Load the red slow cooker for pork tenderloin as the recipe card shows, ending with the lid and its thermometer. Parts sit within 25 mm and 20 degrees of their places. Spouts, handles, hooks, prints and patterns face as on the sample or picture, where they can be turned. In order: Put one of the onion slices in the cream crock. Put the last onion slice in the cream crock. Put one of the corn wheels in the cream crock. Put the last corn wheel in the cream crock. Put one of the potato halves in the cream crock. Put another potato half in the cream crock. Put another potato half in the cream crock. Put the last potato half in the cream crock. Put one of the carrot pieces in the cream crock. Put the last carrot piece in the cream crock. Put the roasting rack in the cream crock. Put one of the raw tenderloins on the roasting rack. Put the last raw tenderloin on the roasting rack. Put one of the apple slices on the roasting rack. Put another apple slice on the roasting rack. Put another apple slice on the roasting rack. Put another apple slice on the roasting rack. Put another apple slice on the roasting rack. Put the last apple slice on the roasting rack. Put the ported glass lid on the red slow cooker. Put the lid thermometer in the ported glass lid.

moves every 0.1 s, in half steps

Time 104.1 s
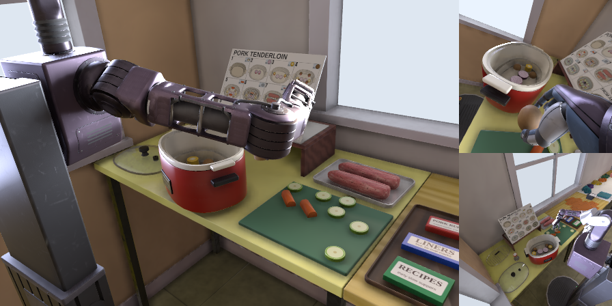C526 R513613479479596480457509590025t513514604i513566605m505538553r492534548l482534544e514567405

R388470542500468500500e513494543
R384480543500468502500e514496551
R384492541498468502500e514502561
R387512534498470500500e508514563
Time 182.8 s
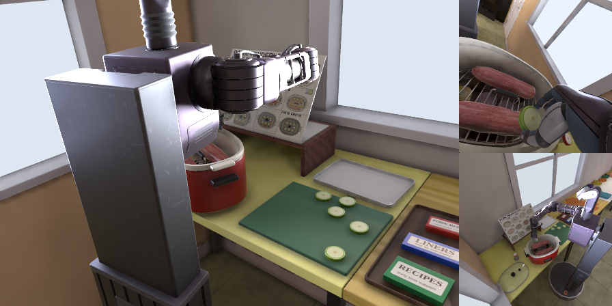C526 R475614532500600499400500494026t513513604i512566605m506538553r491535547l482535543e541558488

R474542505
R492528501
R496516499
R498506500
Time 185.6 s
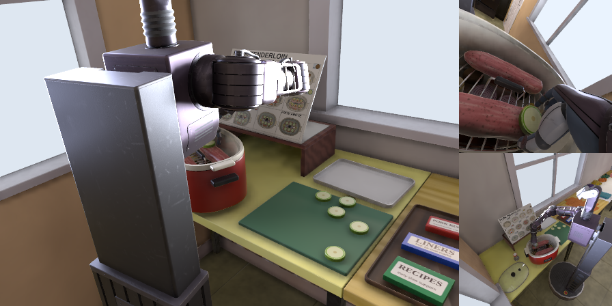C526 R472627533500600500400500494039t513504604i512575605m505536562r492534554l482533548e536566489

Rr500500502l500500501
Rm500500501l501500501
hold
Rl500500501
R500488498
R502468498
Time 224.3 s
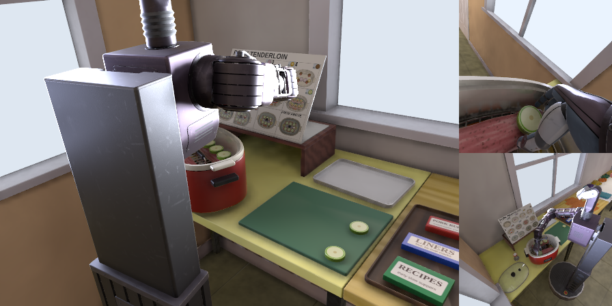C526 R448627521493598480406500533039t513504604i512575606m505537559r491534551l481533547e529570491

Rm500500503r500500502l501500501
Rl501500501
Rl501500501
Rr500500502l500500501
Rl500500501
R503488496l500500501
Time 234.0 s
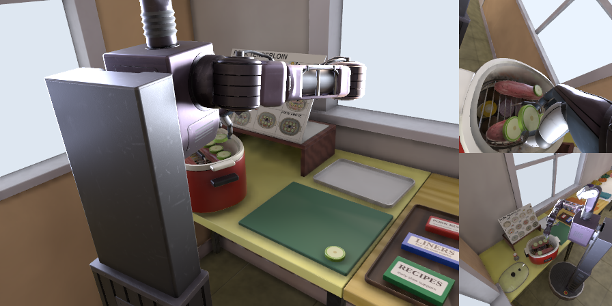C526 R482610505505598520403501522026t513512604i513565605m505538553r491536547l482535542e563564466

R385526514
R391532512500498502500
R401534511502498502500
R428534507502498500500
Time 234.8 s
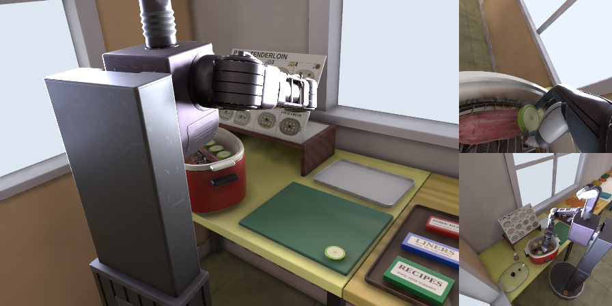C526 R455620508505598520402500520026t513512604i513565605m505538553r491536547l482535542e541576483

hold
hold
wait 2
R500500496
hold
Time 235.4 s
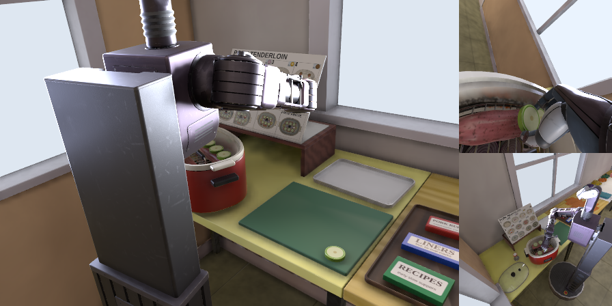C526 R455621508504598520402500520026t513512604i513565605m505538553r491536547l482535542e541576483

hold
hold
R498514500
R498526502
R500532502
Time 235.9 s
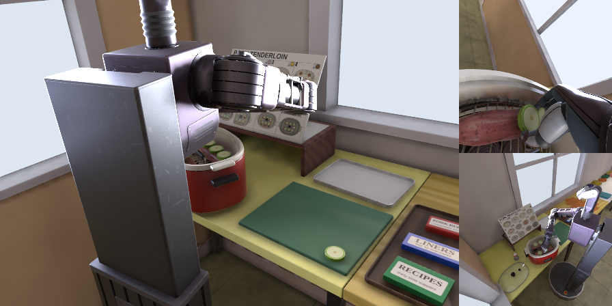C526 R455623508504598520402500520026t513512604i513565605m505538553r491536547l482535542e541578482

R500526500t500510499i501491499
R498516500t500503500i500497500
R498506500t500499500i500501500
Rt500497500i500503500
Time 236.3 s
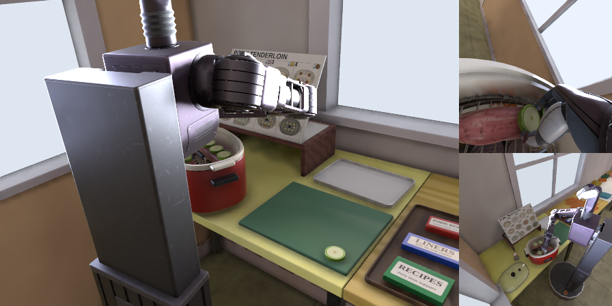C526 R455627508504598520402500520028t512511604i512566605m505538553r491536547l482535542e540580481

Rt500495500i500505500
Rt500492500i500509500m500499504r500500503l500499503
Rt500494500i500507500m500500505r500499503
Rt500497500m500500505r500498506l501499505
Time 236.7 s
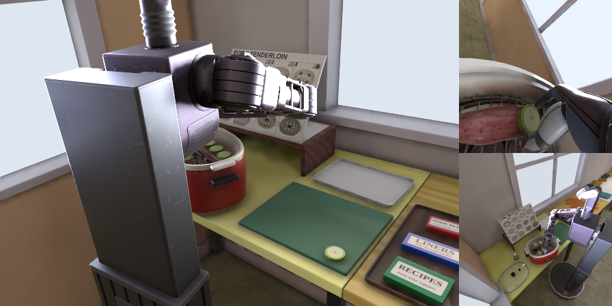C526 R455627508504598520402500520039t512504604i512574605m505537556r491535549l481534545e540580481

Rm500500505r500500504l501499502
Rm500499504r500500503l500500501
Rm500499503r500500502l500500501
Rl500500502
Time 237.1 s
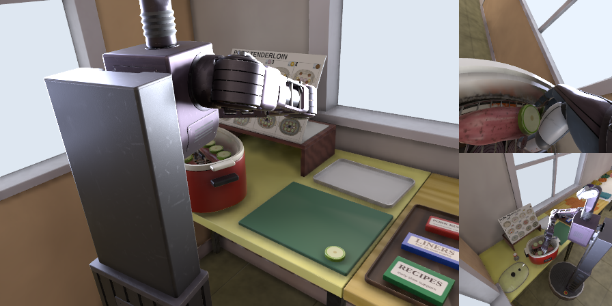C526 R455627508504598520402500520039t512504604i512575605m505536562r491534554l482533548e540580481

Rm500500501r500500502
hold
Rr500500501l501500501
hold
R502490498
R512470497l500500501
R531450492496502500500
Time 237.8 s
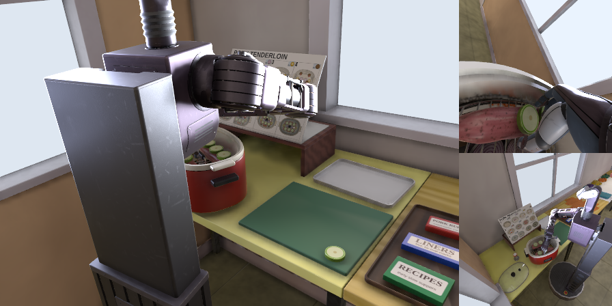C526 R456624508504598520402500520039t512504604i512575605m505537562r491534555l482533550e542578481

R559438487494502501500
R582436480492504501500
R596438478490504503500
R600446475488502503500
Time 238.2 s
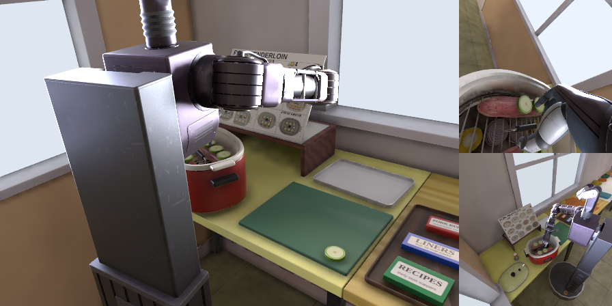C526 R470612504504599515402500522039t512504604i512575605m505537562r491534555l482533550e555568474

R605454473488502501500e583438419
R607466468488504501500e573452408
R609482466486504502500
R608500462484504504500
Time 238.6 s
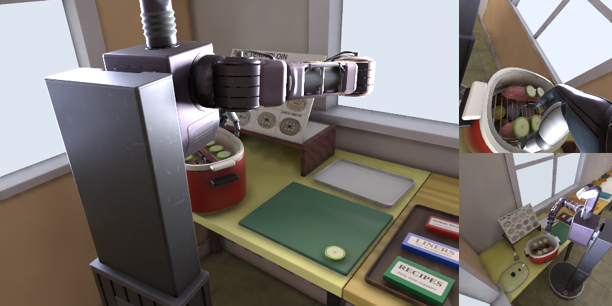C526 R491605498502600508403500524039t512504604i512575605m505537562r491534555l482533550e570559457

R606518458484504504500
R599534455484504504500
R593548454484504502500
R587560455486504502500
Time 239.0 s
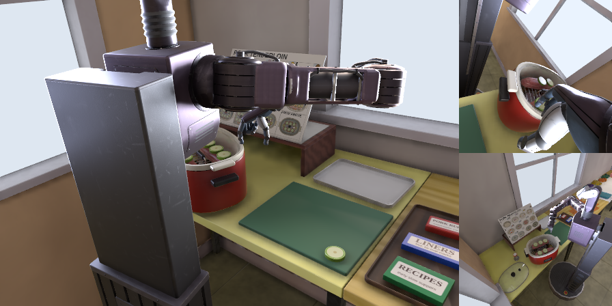C526 R512611490499600498404500527039t512504604i512575605m505537562r491534555l482533550e576560436

R581568454486504502500
R576572448486504504500
R573568440486504504500e501506431
R570562431488504501500e499498432
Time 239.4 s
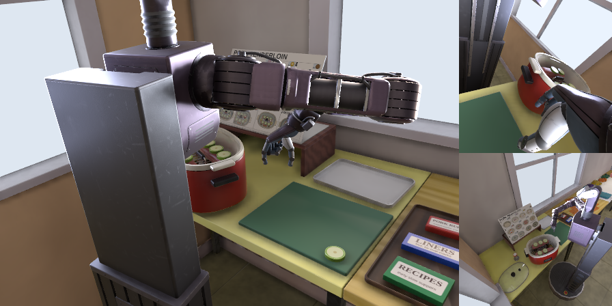C526 R527625479496599489404499530039t512504604i512575605m505537562r491534555l482533550e577564422

R567556423490504501500
R560548414492502501500
R554540404492502501500
R546528398
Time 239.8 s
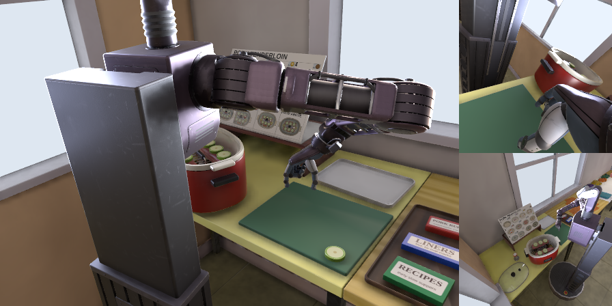C526 R540635462494598483405500532039t512504604i512575605m505537562r491534555l482533550e576562407

R539518394496502500500
R534514389
R530512387498500500500
R528512388
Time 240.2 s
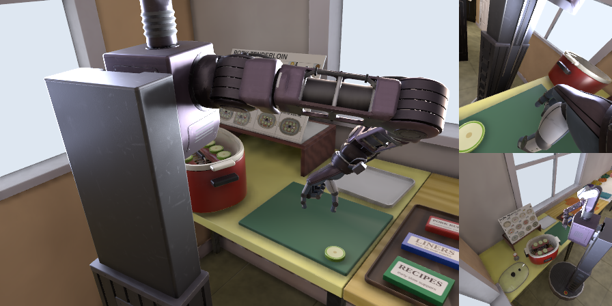C526 R548638440493598482405500533039t512504604i512575605m505537562r491534555l482533550e572556391

R527516394498500500500
R522520415
R513524442
R506520471
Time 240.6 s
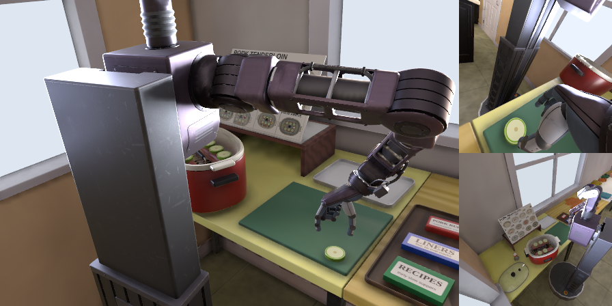C526 R552642423493598481405500533039t512504604i512575605m505537562r491534555l482533550e568551383

R502514488
hold
R500502500
hold
R498500502
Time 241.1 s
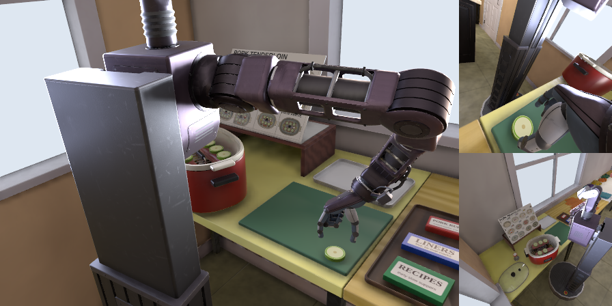C526 R553644421493598481405500532039t512504604i512575605m505537562r491534555l482533550e568552383

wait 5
R499498504
hold
R498500502
hold
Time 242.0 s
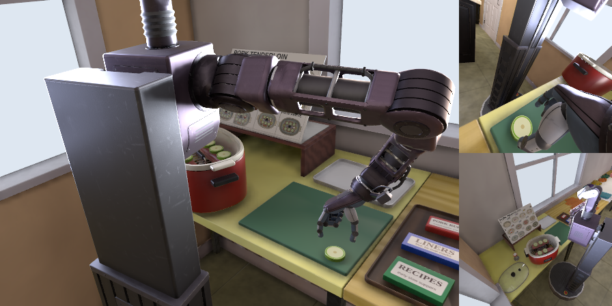C526 R553644421493598481405500532039t512504604i512575605m505537562r491534555l482533550e568552383

R498502500
R498518502
R496536502498500500500
R499544504
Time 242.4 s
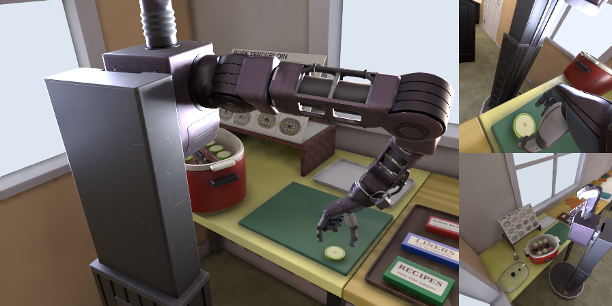C526 R552648421493598480405500532039t512504604i512575605m505537562r491534555l482533550e569554385

R499542504t500501500i500499500
R498536502t501506500i501495500m500500499l500500499
R498532500t500501500i500499500m500500501l501500500
R498518500t500506500i500495500m500500499
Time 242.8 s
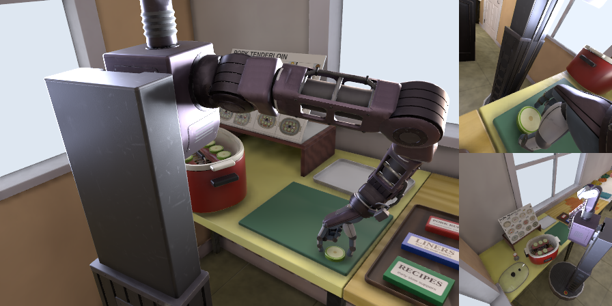C526 R552655421493598480405500532035t513507604i513572605m505536562r491534555l482533550e571558389

Rt500500501i499500500m500500501
hold
Rt500504500i500495500
R500502500t500503500i501495500
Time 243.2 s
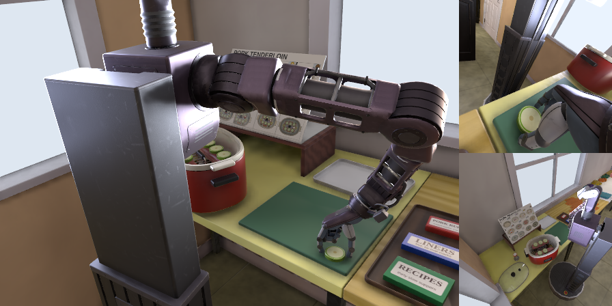C526 R552655422494598480405500532033t513507605i512569605m505537563r491534555l482533550e571559389

Ri501495500
Rt499504500i500495500
Ri500495500
Ri500498500
Rt500504500i500496500m500500499
Rt500508499i501492499m500500498r500500498l500500498
Rt500512499i501488498m500500497
Rt500512499m500500497r500500497
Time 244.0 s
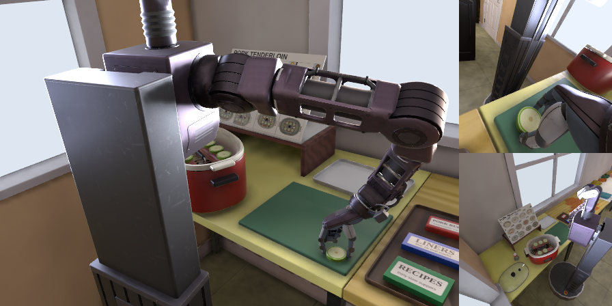C526 R553655421493598480405500532028t513509605i513563605m505537560r491534554l482533548e571559389

Rt500514499i501487498m500500497l501500498
Rm500500497r500500498
Rr500500498l500500498
Rm500500497r500500498l500500498
R495492507
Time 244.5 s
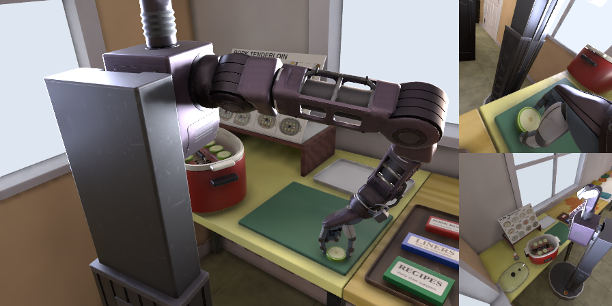C526 R552655421493598480405500532027t513510605i512562605m505537556r492534551l482533546e571559389

R490472515m500500498r500500498l500501498
R476450535500498500500t500512499i501490498m500500498r500501498
R461436557500496500500t501507499i501493499m500501498
R449432577500496500500t501506499i501495499m500501500r500501499
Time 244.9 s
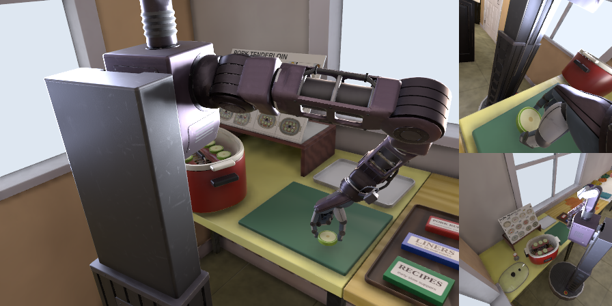C526 R547646429494598480405500531028t513510605i513563605m505537554r492535549l482534544e570556388

R443434588500496500500r500501500
R441440592500496500500t500507500i501494499m500500502l500500501
R439444594500494500500r500500501e521516556
R439446594t500508500i501492499e523514570
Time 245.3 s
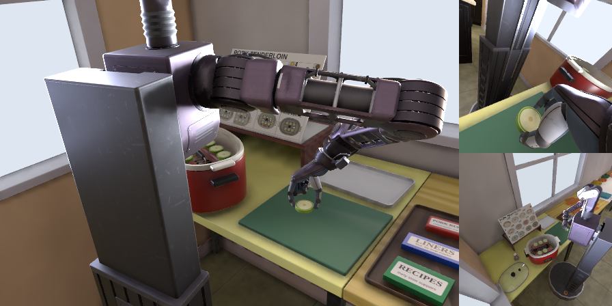C526 R536634447495598480404501528028t513510605i513563605m505537555r492535549l482534545e573559395

R437446595500494502500t500509499i500491499
R437448591t500510499i500490499m500500499r500501499l500500499
R433448591500494500500t501512499i501489498m500500498r500501498
R432448587500494500500t500510499i501490498l500501498
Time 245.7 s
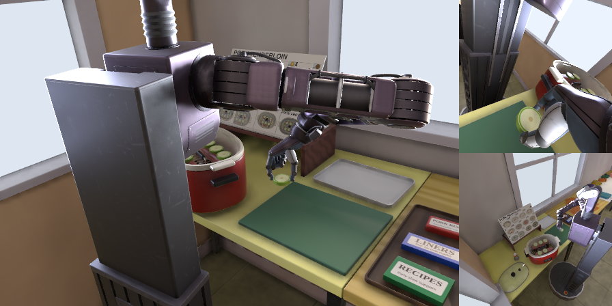C526 R524624465496598480403501524027t513510605i512563605m505537554r492536548l482534544e577562412

R428446586500494500500t500509499i501491498
R423444578500496502500t500507499i501493499l501500500
R418442569500494500500t500509499i501492499e491490608
R410446554502494500500t501511499i502491499
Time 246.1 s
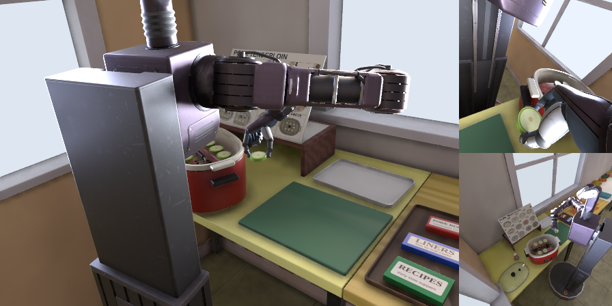C526 R509613480496598479402501520028t513510604i512563605m505537554r492536548l482535543e576562434

R402454539502492500500t501506500i501494499
R393472532500492502500m500500501r500499501l500500501
R385490533500490502500m500500502
R384510537500492502500t500508499r500499502e436510615
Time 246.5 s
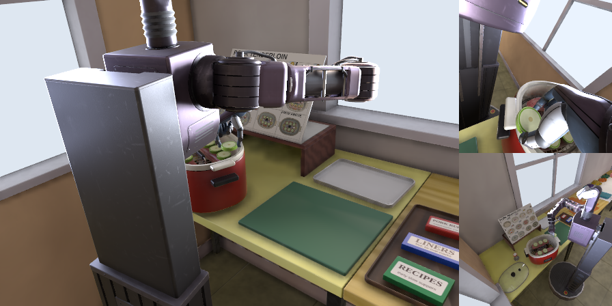C526 R488608486497598479401500514028t513509605i513563605m505537555r492535549l482535544e569562456

R386524539500492500500t500509499i500493499r500500501e427518608
R390534540502492500500t500510499i500491499m500500499r500501500e419524597
R394542538502492500500t500511499i501489498m500500498r500501498l500500499
R415544531502494502500t501512499i502488498
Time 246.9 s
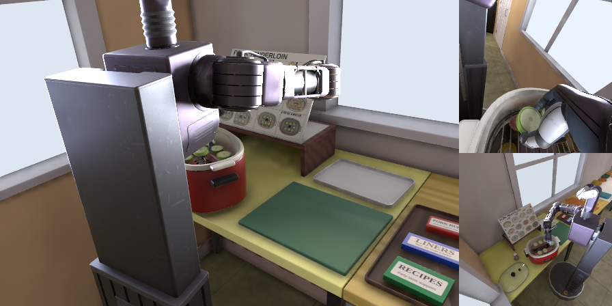C526 R467615494499598479400501508028t513510604i512563605m505537554r492536548l482535544e554566476

R444540521500496502500t501513499i502487498
R473530509m500500499
R488520503l500501499
R494510501502500500500t501509499i501491498
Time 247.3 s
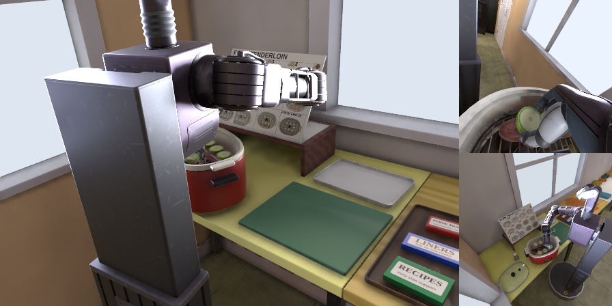C526 R462620496498598479400500507027t513510605i513563605m505537553r492536548l482535543e547571481

R496504500t500506500i500494499m500500501l501500500
Rr500500501l501499501
Rm500500502l500499502
Ri501494499m500500502r500499502
hold
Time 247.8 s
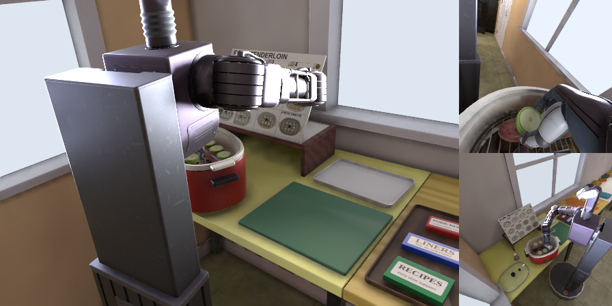C526 R462621496499598479400500507028t513509605i512563605m505537555r492535549l482534544e546571481

Rt500508499
Rt500509499i501492499
R498500498t501510499i501491499m500500499r499501499
Rt501511499i501489498m500500498l501500499
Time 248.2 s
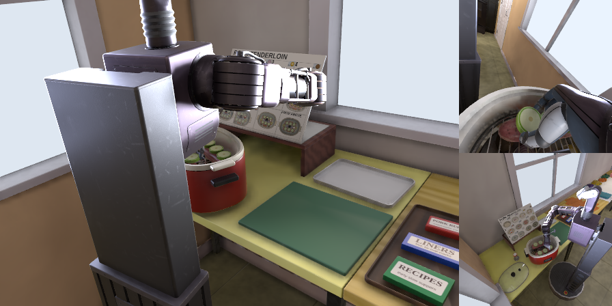C526 R462621496499598479400500507028t513510605i513563605m505537555r491535549l482534545e546571481

Rt501509499i501490498r500501498
Rt500506499i500494499r500500499
Rm500500501
R498502498t500507500r500499501l500500501
R498514500m500500502
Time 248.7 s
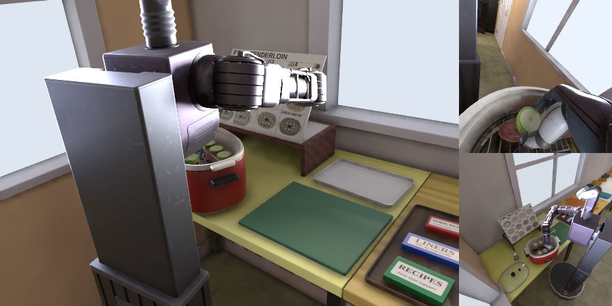C526 R462621496499598479400500507028t513509604i512563605m505537555r491535548l482534544e546571481

R496526500
R496530500i501494499r500500501
R496526500t500506500i501495500
R496516500t500502500i500498500
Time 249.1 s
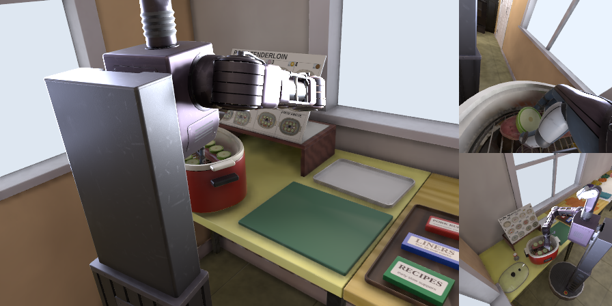C526 R461626496499598479400500507028t513509605i512563605m505537556r492535550l482534545e545574480

Rt500499500i500501500r500500499
Rt500496500i500503500
Rt500495500i500505500
Rt500492500i500511500m500499503r500499502l500499502
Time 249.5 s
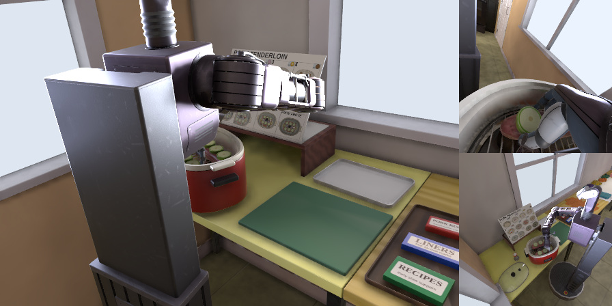C526 R461627496499598479400500507033t513506605i512567605m505537556r492535549l482534545e545575480

Rt500497500i500508500m500499504r500499504
Rm500500505r500499503l501499503
Rt500502500l501499502
Rm500500502r500500502l501499502
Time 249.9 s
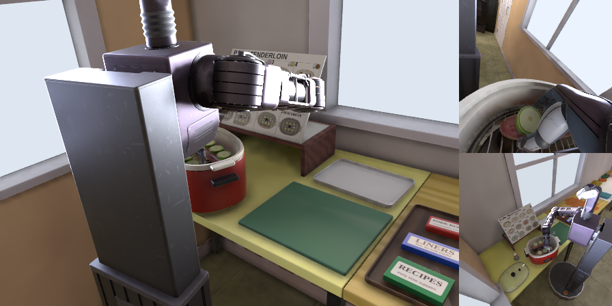C526 R461627496499598479400500507040t513503605i512574605m505537561r492534552l482533548e545575480

Rm500500501r500500503
Rm500500501r500500502l500500501
Rr500500502l500500501
Rr500500501
R498490500
R498472502l500501501
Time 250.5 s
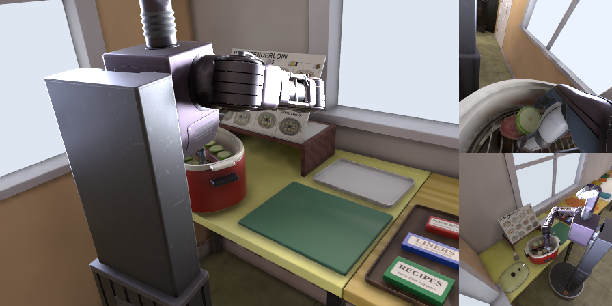C526 R461626496499598479400500507039t513504605i512574605m505537562r492534555l482532550e545575480

R498452512500504500500
R497438527502508500500
R497436543504516500500t500487499i501512499
R497438557504524500500t500486499i501514499e498452516
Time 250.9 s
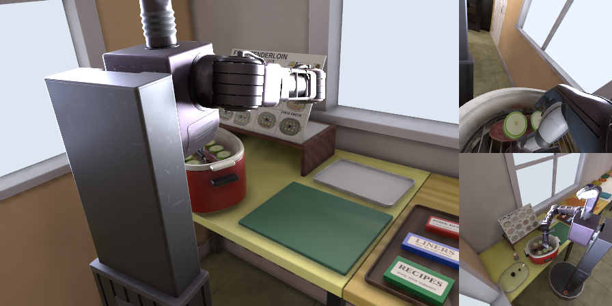C526 R461615501498598481401500512043t513501605i512577606m505537562r492534556l482533550e546568482

R497450559504526500500i501512498
R496462551504522500500
R496478533504514498500
R498490516502508498500t500499500
